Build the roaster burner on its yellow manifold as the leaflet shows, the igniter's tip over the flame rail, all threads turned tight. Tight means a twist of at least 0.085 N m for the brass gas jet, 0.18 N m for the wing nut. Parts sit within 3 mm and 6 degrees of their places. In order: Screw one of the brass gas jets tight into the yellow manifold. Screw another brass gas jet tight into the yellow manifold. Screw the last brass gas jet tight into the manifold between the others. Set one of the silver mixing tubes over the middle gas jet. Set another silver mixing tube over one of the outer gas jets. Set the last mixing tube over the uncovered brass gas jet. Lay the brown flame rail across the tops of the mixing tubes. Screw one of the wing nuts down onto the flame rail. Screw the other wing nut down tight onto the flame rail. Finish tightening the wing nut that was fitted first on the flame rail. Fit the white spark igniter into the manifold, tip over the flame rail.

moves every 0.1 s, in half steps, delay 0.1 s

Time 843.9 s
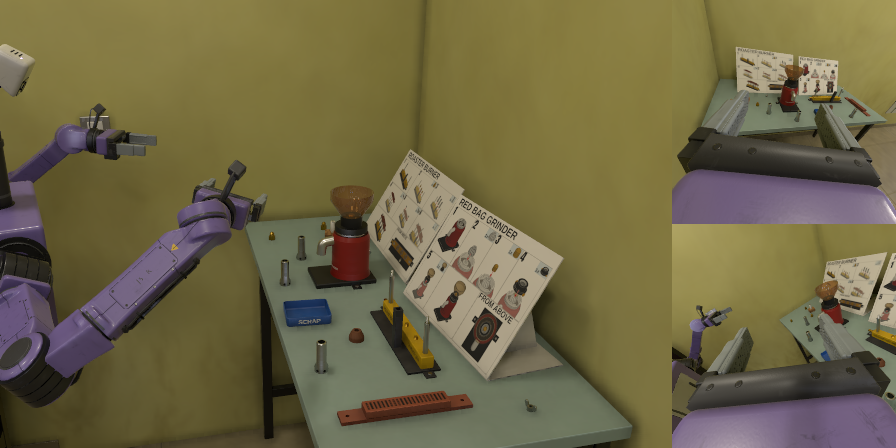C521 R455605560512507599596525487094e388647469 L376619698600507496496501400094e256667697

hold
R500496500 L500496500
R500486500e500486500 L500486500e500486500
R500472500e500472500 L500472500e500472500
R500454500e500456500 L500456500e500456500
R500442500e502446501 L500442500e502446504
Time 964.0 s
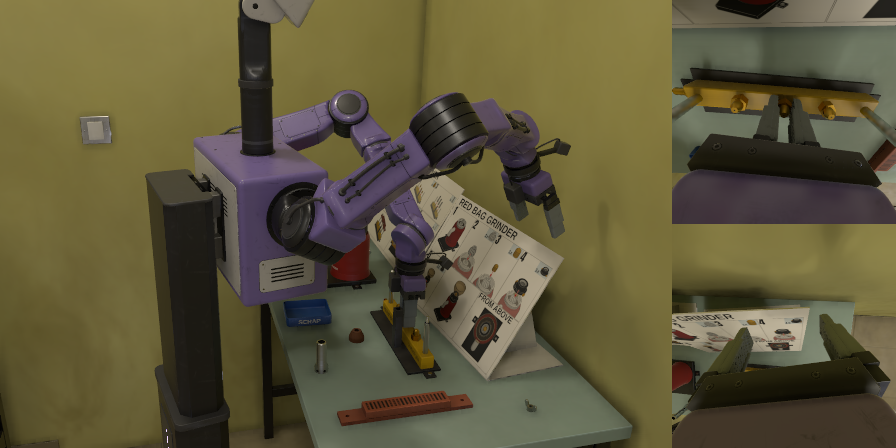C521 R607624568540590520545500410094e542557488 L545694590500600500504500400018e510584643

L499498502500636500500
L499498502500636500500
L499498502500638500500e501502503
L499498502500638500500
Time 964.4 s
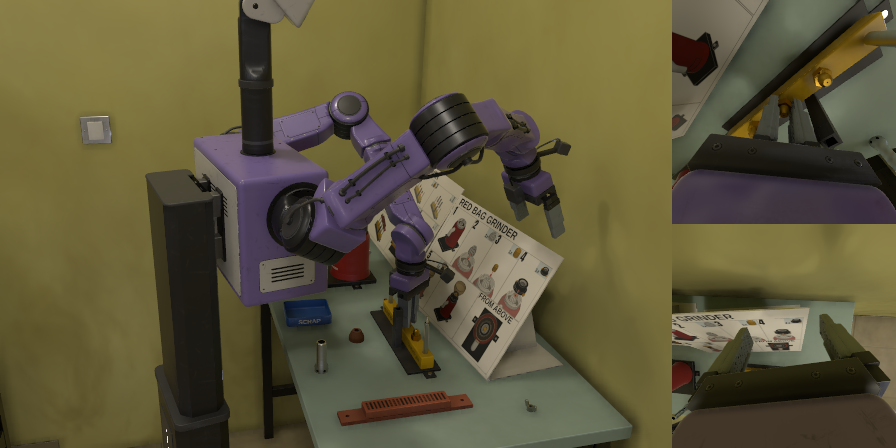C521 R607624568540590520544500410094e542557488 L545694590500600500424500435018e510585644

L499498502500638500500
L499498502500636500500
L499498502500636500500
L499498502500636500500e499500502
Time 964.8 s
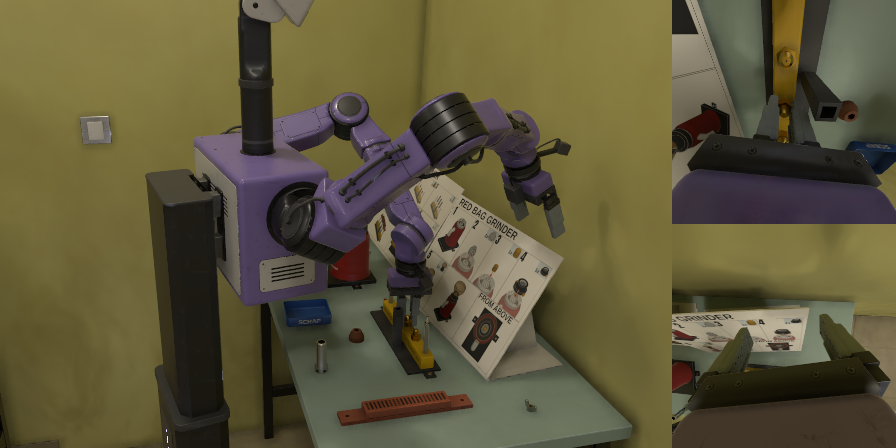C521 R607624568540590520544500410094e542556488 L545694590500600500401500510018e510586645

L501498503500638500500
L501498503500638500500
L501498503500638500500
L501498503500636500500
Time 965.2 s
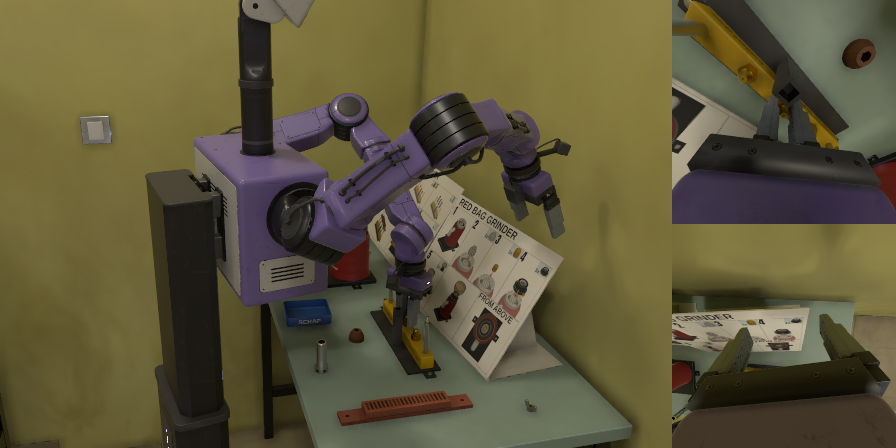C521 R607624568540590520545500410094e542557488 L544694590500600500439500579018e510586646

L501498503500636500500e500500500
L502498501500636500500
L502498501500638500500
L502498501500630500500
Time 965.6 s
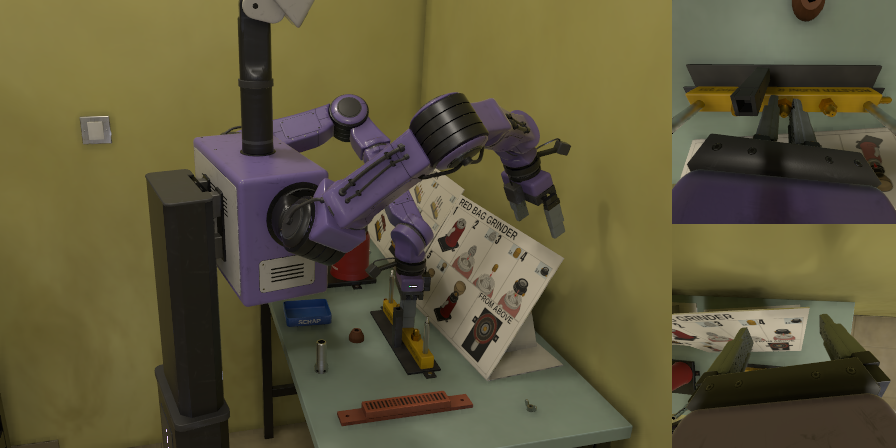C521 R607624568540590520545500410094e542557488 L544694590500600500514500599018e510587646

L502498501500592500500
L500498500500550500500
hold
hold
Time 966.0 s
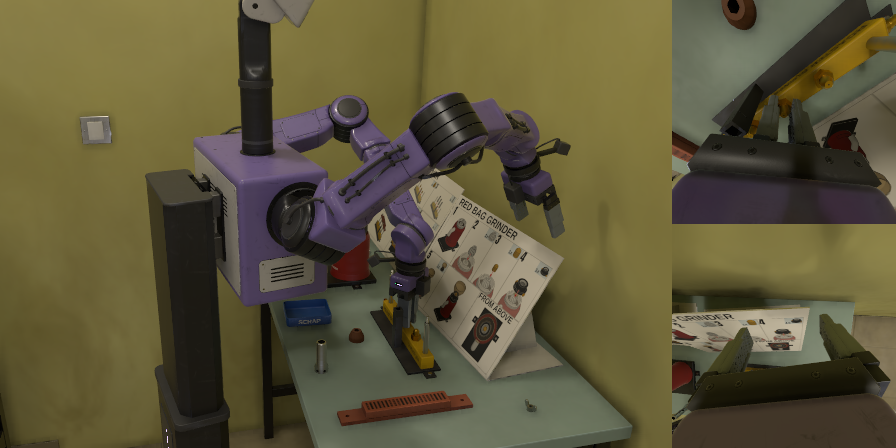C521 R607624568540590520545500410094e542557488 L544694590499600500561501579018e510587646

hold
L500498500500498500510
L500498500500498500509
L500498500
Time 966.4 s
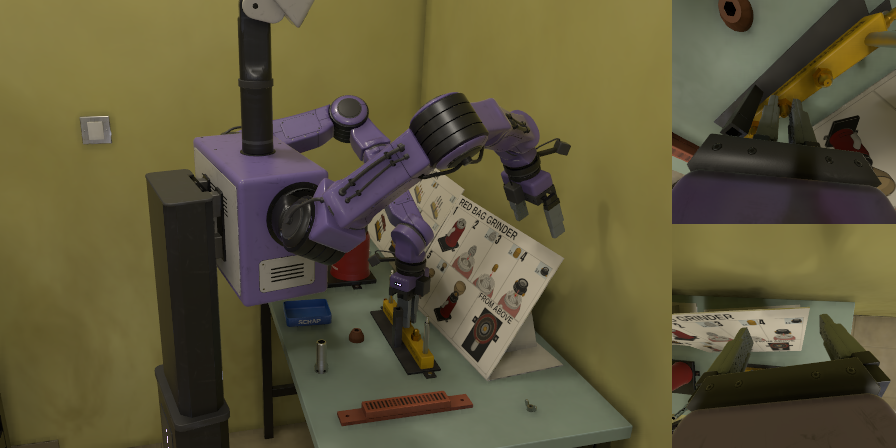C521 R607624568540590520545500410094e542557488 L545694590500600500561500579028e510587646

hold
L500500500500494500500
L500500500500458500500e500492493
L499500502500416500500
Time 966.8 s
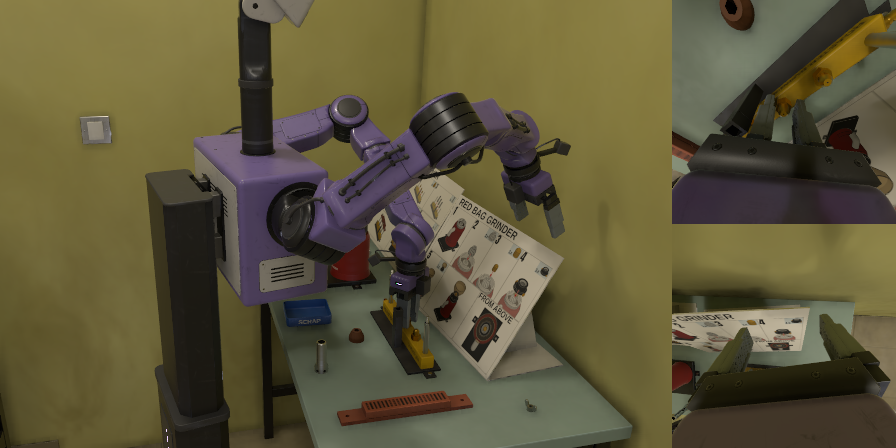C521 R607624568540590520545500410094e542557488 L545694590500600500559501581027e510587646

L499500502500382500500
L500498500500370500500
L500498500500366500500
L500500500500366500500
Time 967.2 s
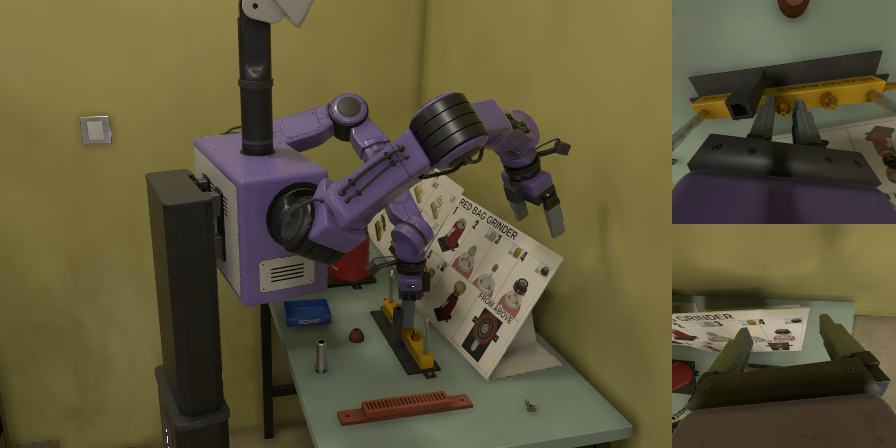C521 R607624568540590520545500410094e542557488 L545694590500600500488500599027e510586646

L500500500500366500500
L500500500500366500500e500494493
L500500500500368500500
L498500499500368500500
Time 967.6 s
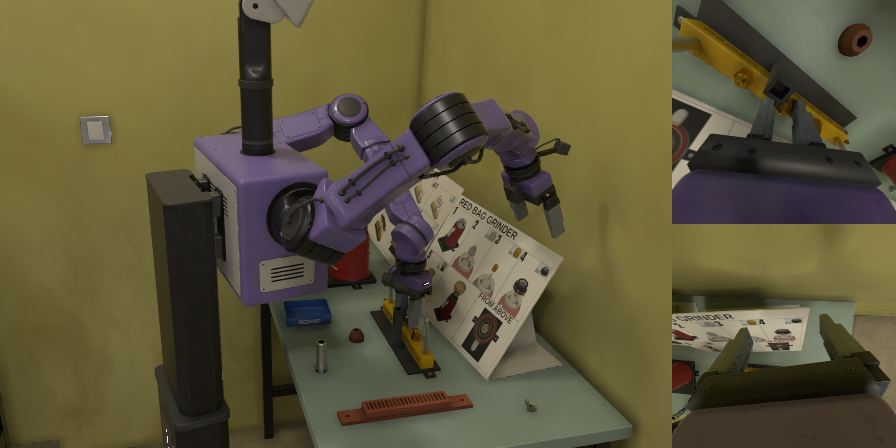C521 R607624568540590520545500410094e542557488 L545694590500600500428500569027e510586646

L498500499500368500500
L500500500500366500500
L499500502500366500500e501494496
L499500502500366500500
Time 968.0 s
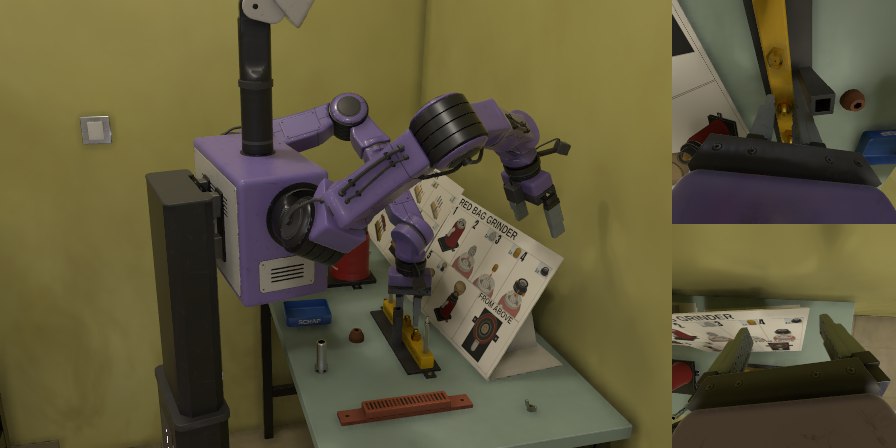C521 R607624568540590520545500410094e542557488 L545694590500600500401500488027e510586645

L500500500500366500500
L500500500500368500500
L500500500500368500500e500494493
L500500500500368500500
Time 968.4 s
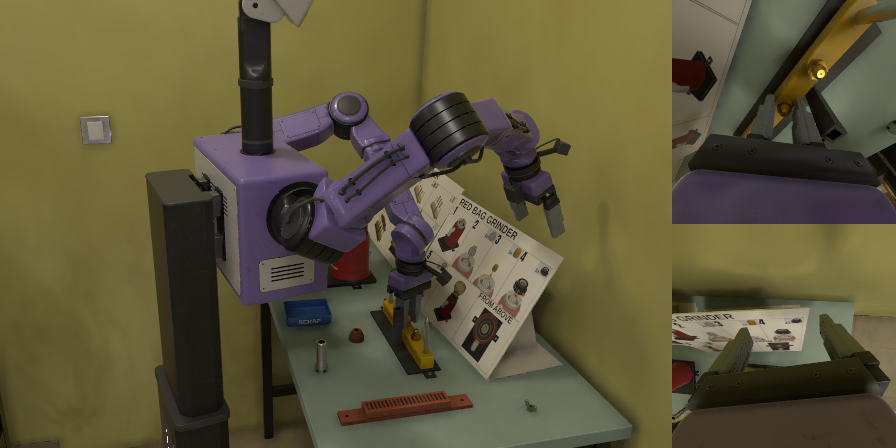C521 R607624568540590520545500410094e542556488 L545694590500600500438500422027e510585644

L500500500500366500500
L500498500500366500500
L500498500500366500500e500490490
L500498500502366501500
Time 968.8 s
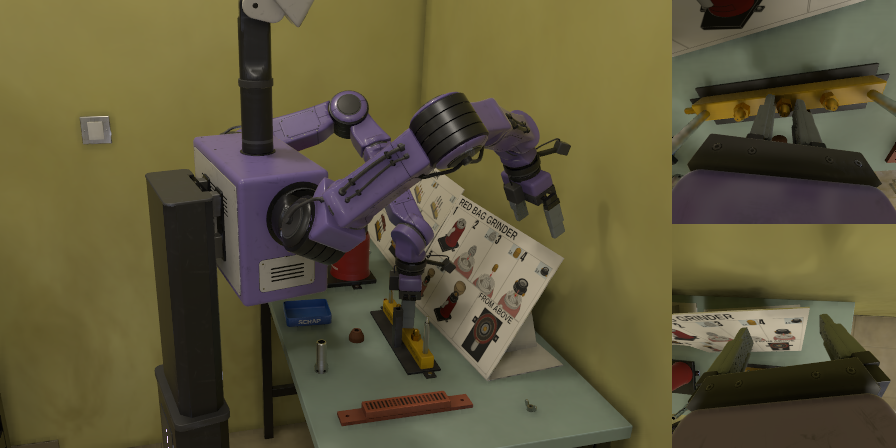C521 R607624568540590520545500410094e542556488 L545694590500600500512500401027e510584643

L500500500502368501500
L500500500502366501500
L500500500500368500500
L500500500501372498500e499488487
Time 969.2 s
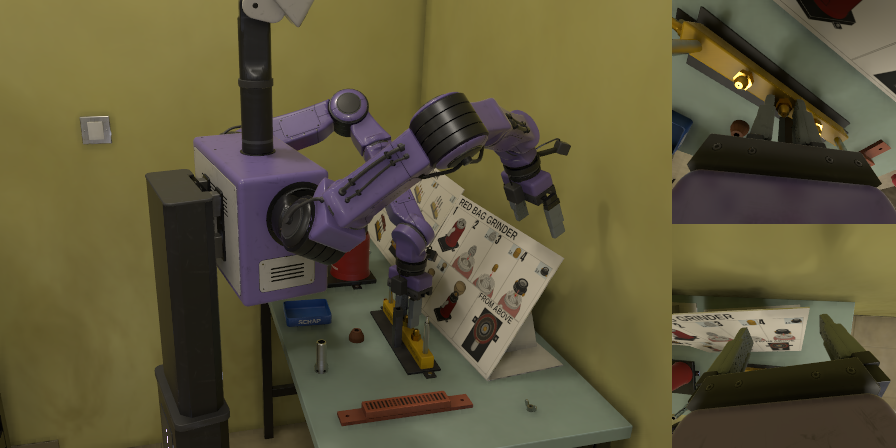C521 R607624568540590520544500410094e542556488 L545694590499600500578501438027e510582641

L497500501500394500500
L498502499500424500500
L498502499500458500500
L500502500500482500500
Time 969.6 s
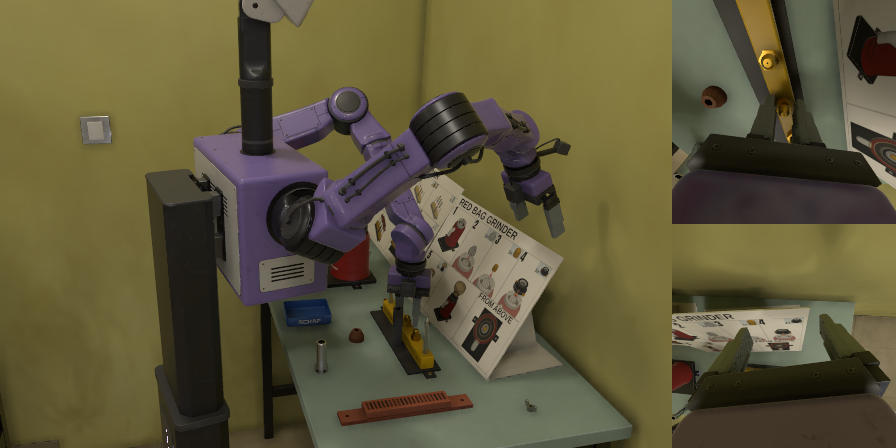C521 R607624568540590520545500410094e542556488 L545694590500600500599500485027e510581640

hold
hold
L499500502500500500473
hold
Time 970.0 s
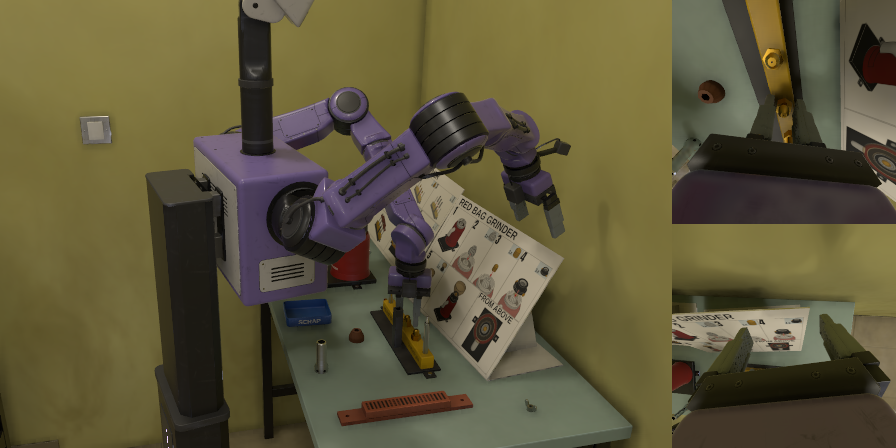C521 R607624568540590520545500410094e542556488 L545694590500600500599500487023e510581640

hold
hold
L500500500500508500500
L500500500500544500500
L500500500500588500500
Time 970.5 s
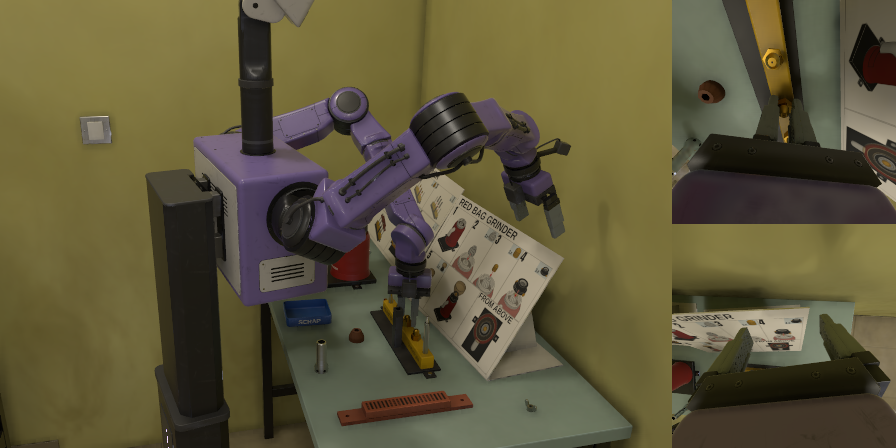C521 R607624568540590520545500410094e542556488 L545694590500600500599500485018e510581640

L500500500500622500500e500506507
L500500500500634500500
L500500500500636500500
L500500500500636500500
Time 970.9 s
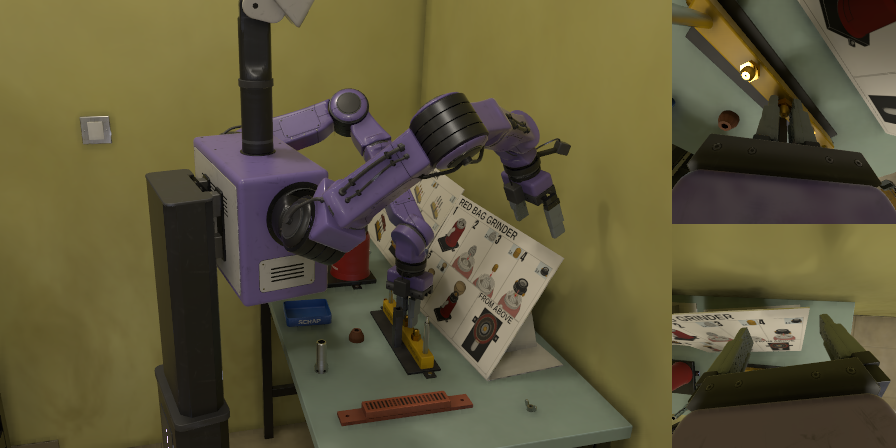C521 R607624568540590520545500410094e542557488 L545694590500600500567500426018e510583642

L500500500500638500500
L499498502500638500500e500504507
L499498502500638500500
L499498502500636500500
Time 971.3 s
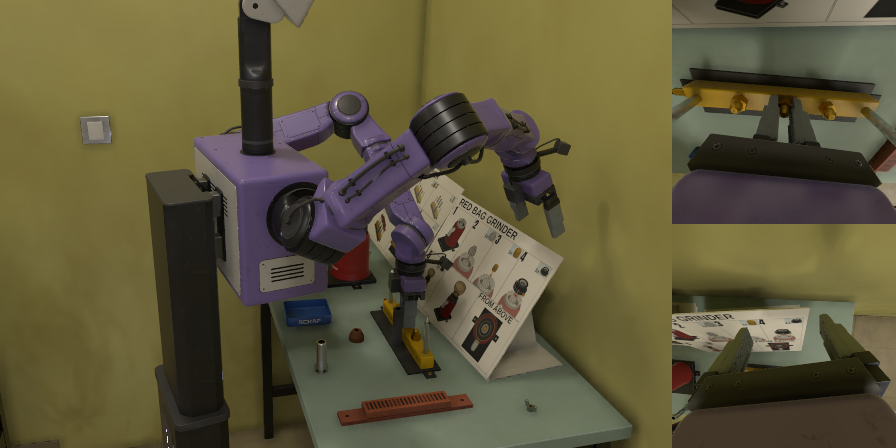C521 R607624568540590520545500410094e542556488 L545694590500600500493500400018e510584643

L499498502500636500500
L499498502500636500500e499504504
L499498502500636500500
L499498502500638500500
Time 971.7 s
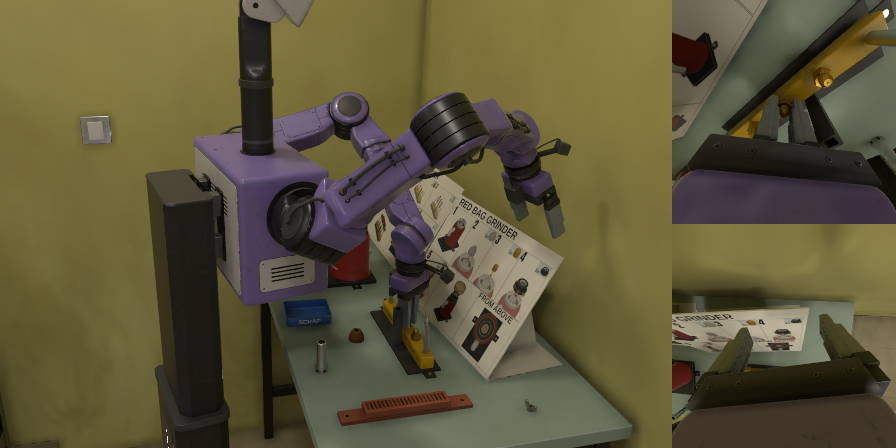C521 R607624568540590520545500410094e542557488 L545694590500600500424500435018e510585644

L499498502500638500500
L499498502500638500500e499500502
L499498502500636500500
L499498502500636500500
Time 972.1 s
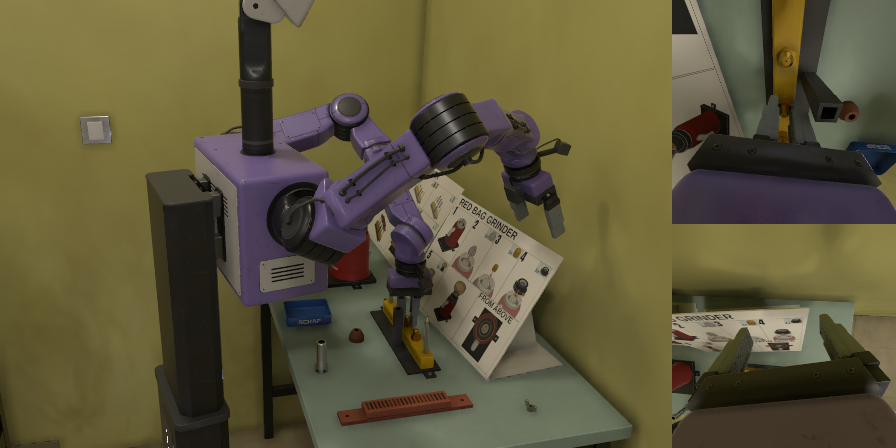C521 R607624568540590520545500410094e542557488 L545694590500600500401500511018e510586645

L499498502500636500500
L501498503500638500500
L501498503500638500500e501500498
L501498503500638500500
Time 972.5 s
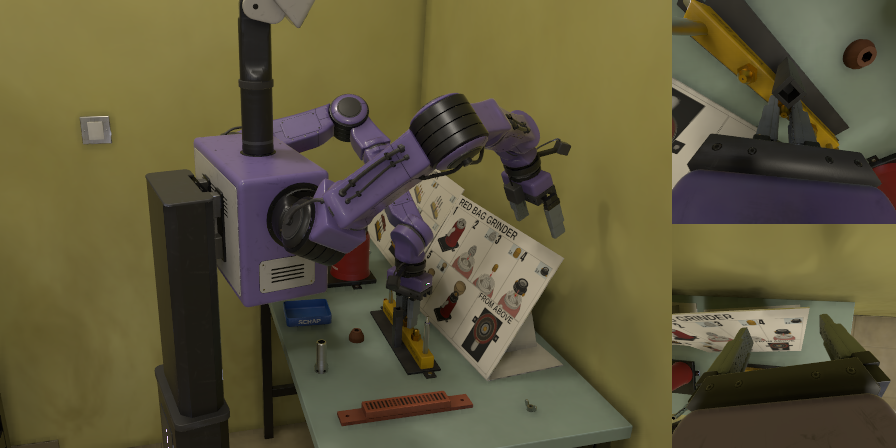C521 R607624568540590520545500410094e542557488 L544694590500600500439500579018e510587646

L501498503500636500500
L502498501500636500500
L502498501500636500500
L502498501500630500500
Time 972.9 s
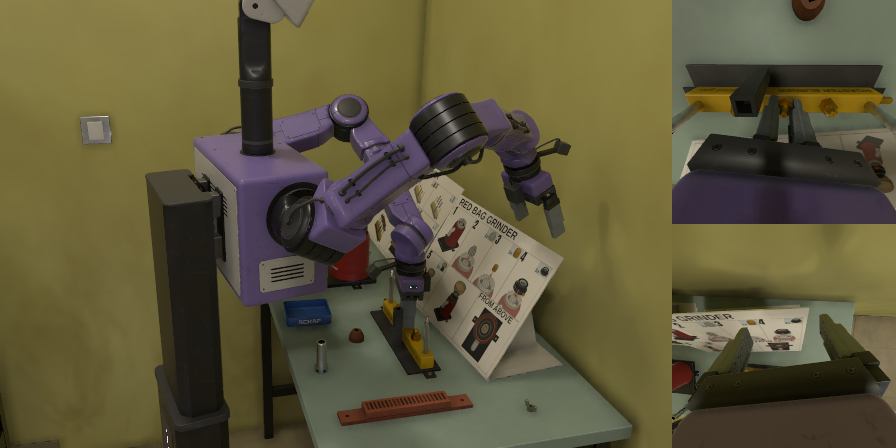C521 R607624568540590520545500410094e542557488 L544694590500600500504500600018e510587646

L500498500500592500500
L500498500500550500500
hold
hold
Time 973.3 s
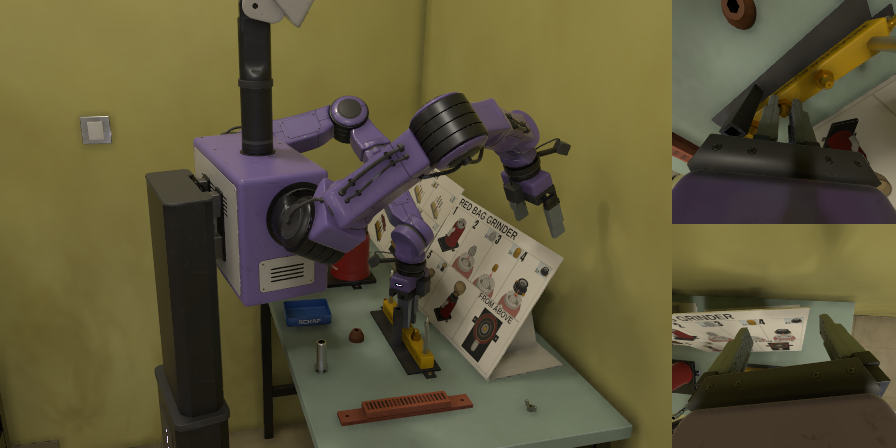C521 R607624568540590520545500410094e542557488 L544694590499600500560501580018e510588646

hold
L500496500500500500510
L500496500500500500509
L500498500
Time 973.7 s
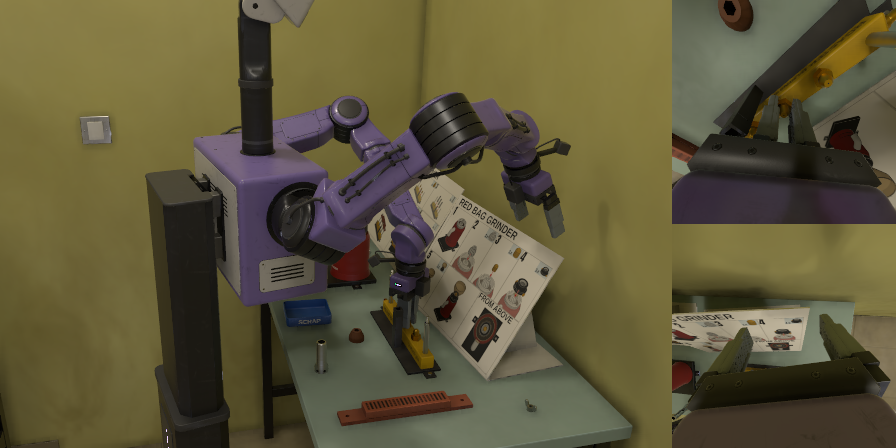C521 R607624568540590520545500410094e542557488 L545694590500600500561500579027e510587646

hold
L499502502500492500500
L499500502500456500500e500492493
L499500502500414500500
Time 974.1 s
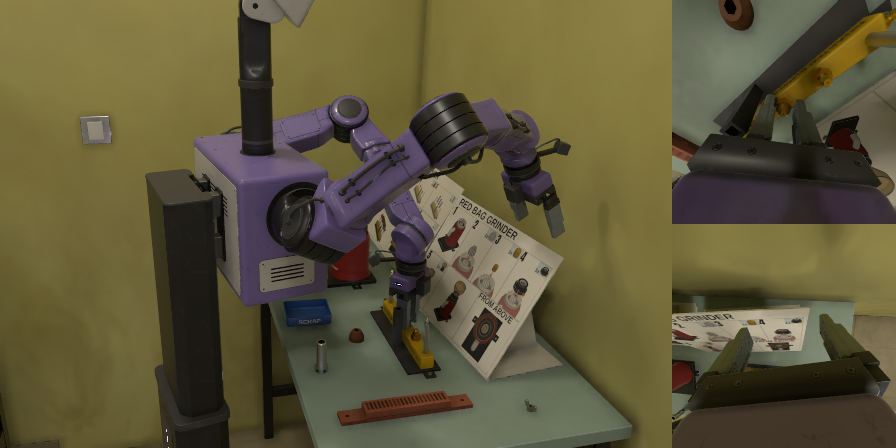C521 R607624568540590520545500410094e542557488 L545694590499600500556501583027e510587646

L500498500500382500500
L500500500500370500500
L500500500500368500500
L500500500500366500500
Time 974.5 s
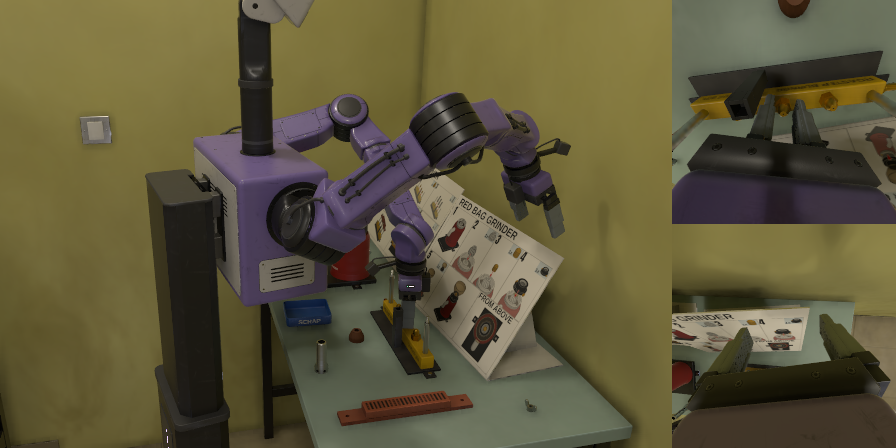C521 R607624568540590520545500410094e542557488 L545694590500600500498500600027e510586646

L500498500500366500500e502498494
L500498500500366500500
L500500500500368500500
L498500499500368500500
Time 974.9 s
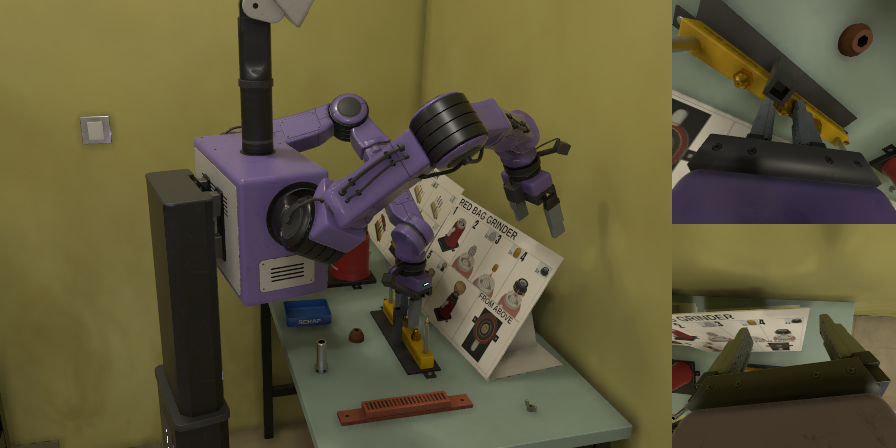C521 R607624568540590520544500410094e542557488 L545694590500600500421500562027e510586645

L500500500500368500500e500494493
L500500500500366500500
L500500500500366500500
L500500500500366500500
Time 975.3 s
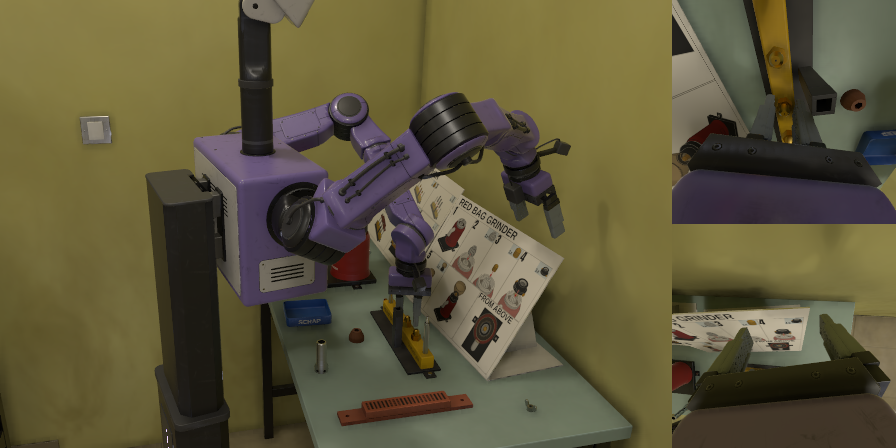C521 R607624568540590520545500410094e542557488 L545694590500600500401500488027e510585644

L500500500500366500500
L499500502500366500500e500494493
L499500502500368500500
L498500499500368500500
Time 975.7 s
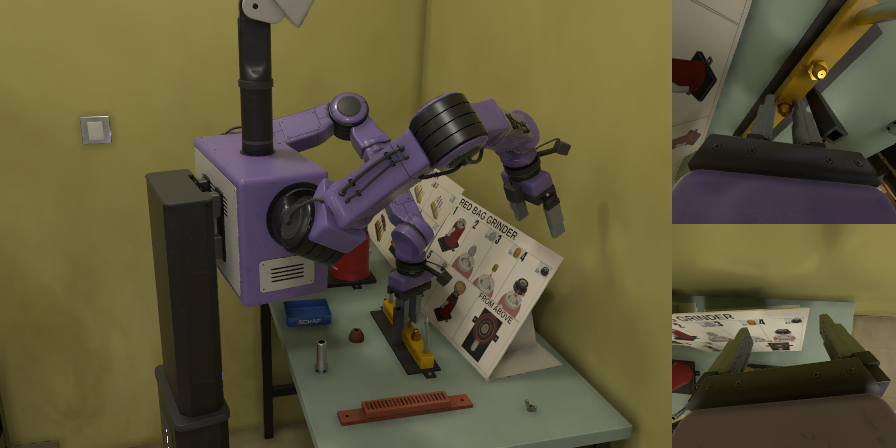C521 R607624568540590520545500410094e542557488 L545694590500600500438499421027e510585644

L498498499500368500500
L500498500500366500500
L500500500502366501500e501490488
L500500500502366501500
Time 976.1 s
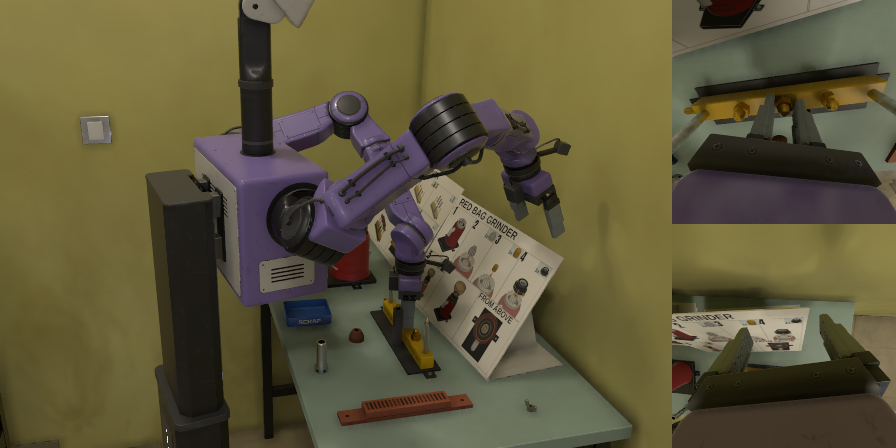C521 R607624568540590520545500410094e542557488 L545694590500600500512500401027e510584643

L500500500500368500500
L500500500500368500500
L500500500500368500500
L500500500500370500500e500490486
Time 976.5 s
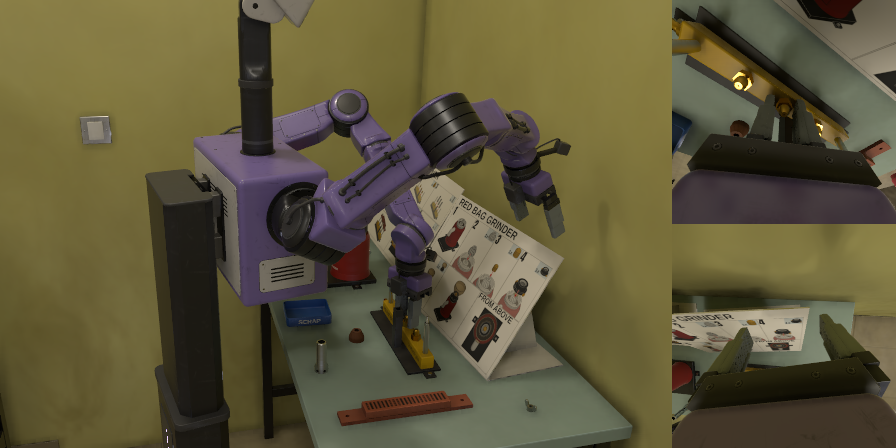C521 R607624568540590520545500410094e542557488 L545694590500600500578500437027e510583642

L500500500500394500500
L500502500500424500500
L498502499502458501500
hold
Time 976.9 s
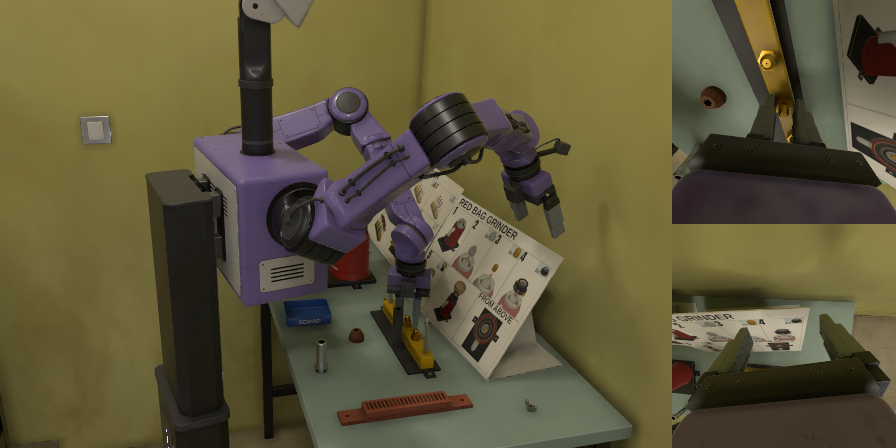C521 R607624568540590520545500410094e542557488 L545694590500600500599500485027e510582640

L499500502
hold
hold
L500500500500500500473
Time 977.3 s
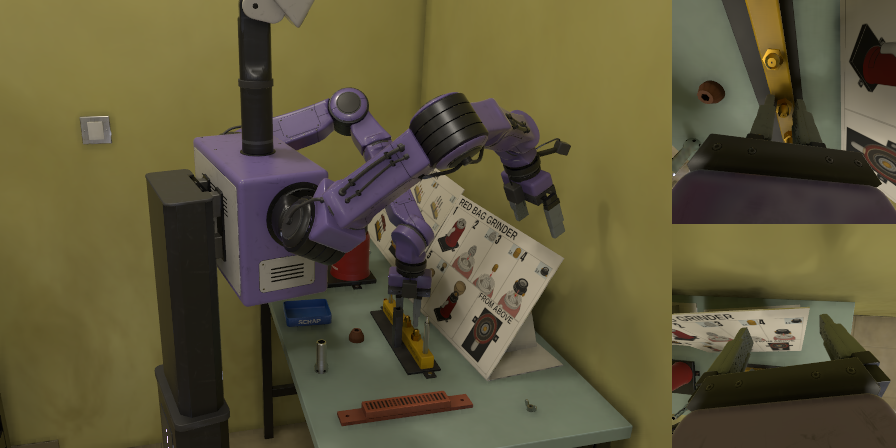C521 R607624568540590520545500410094e542557488 L545694590499600500599501487027e510582640

hold
hold
hold
L500500500500508500500
L500500500500544500500
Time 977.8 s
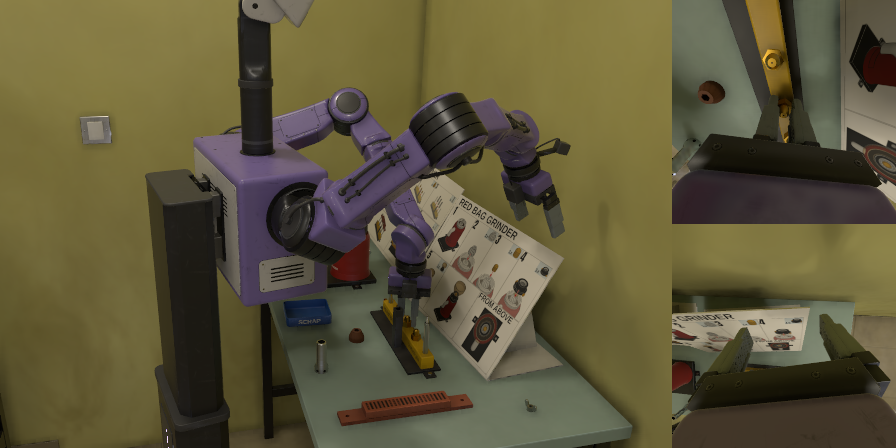C521 R607624568540590520545500410094e542557488 L545694590499600500599501486018e510582640

L500500500500586500500
L500500500498618499500
L500500500498630499500
L498500499500634500500e500506507
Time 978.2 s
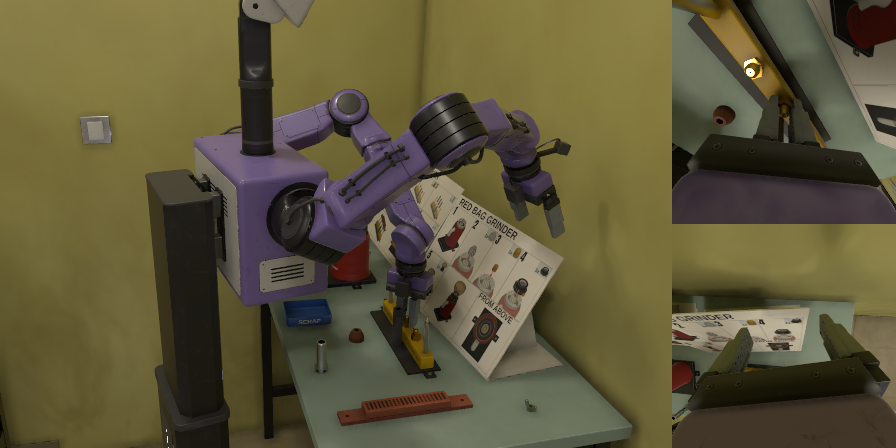C521 R607624568540590520545500410094e542557488 L545694590500600500576500435018e510583642

L498500499500634500500
L498500499500634500500
L497500501499634502500
L497500501499634502500e500504507
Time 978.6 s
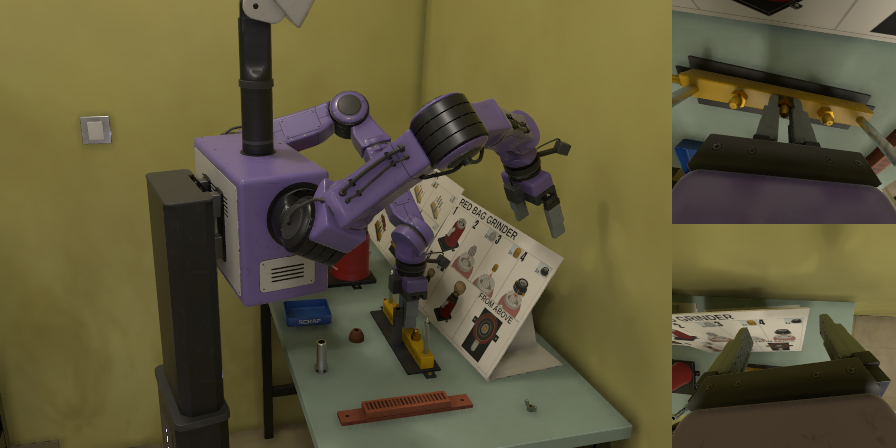C521 R607624568540590520545500410094e542557488 L545695590500600500507500400018e510584643

L497500501499634502500
L499500502500634500500
L499500502500634500500
L499498502500634500500
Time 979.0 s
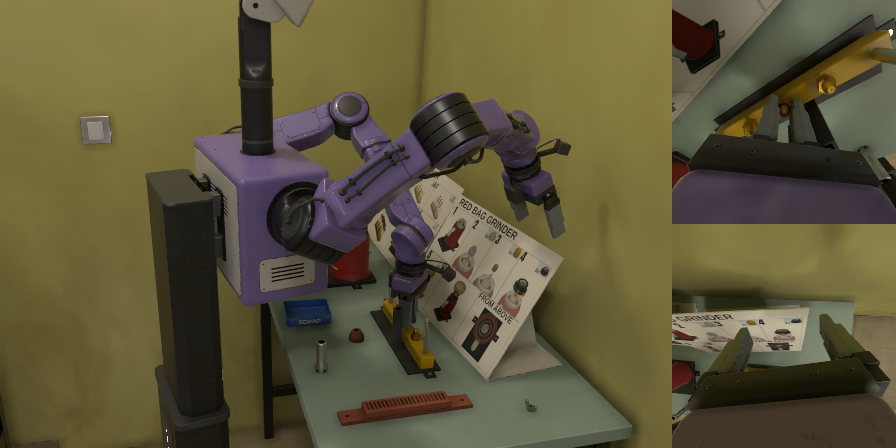C521 R607624568540590520544500410094e542556488 L545695590500600500434500425018e510585644

L499498502500634500500e499500502
L499498502500634500500
L499498502500634500500
L499498502500634500500
